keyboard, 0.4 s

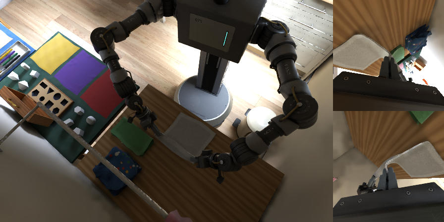R -118 977 272, 49 68 -55, -6 66 75, 3. L 53 975 141, -62 76 17, -78 -58 -24, 3. Base. Camera 1949, -7 93 37, 100 8 0

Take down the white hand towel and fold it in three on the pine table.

R> a14 f29 s15 i1 q1 j1 x1 L> a14 f29 s15 k1 e1 l1 x1
